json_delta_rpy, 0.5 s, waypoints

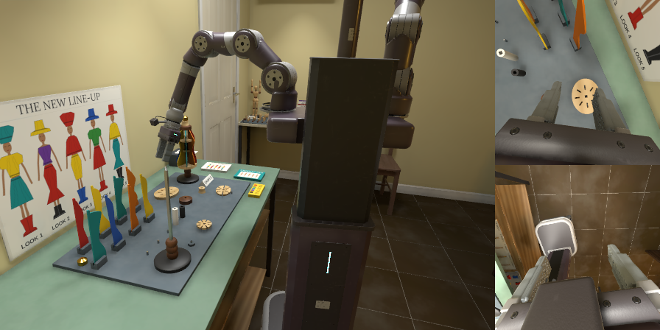R 304 -279 350, 0 0 -100, 0 -100 0, 94. L 126 652 209, -28 26 -92, 70 72 -1, 51. Base. Camera -1003 197 621, 93 8 -35, 10 -99 2

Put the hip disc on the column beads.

{"right": {"position": {"x": -0.4, "y": 0.0, "z": 0.0}, "rotation": {"roll": -0.1, "pitch": 0.0, "yaw": 0.0}}, "left": {"position": {"x": 25.2, "y": 23.2, "z": -141.6}, "rotation": {"roll": -15.5, "pitch": -16.0, "yaw": 20.2}, "grip": 1.00}, "base": {"forward": 0.0, "left": 0.1, "turn_left": 0.0}}
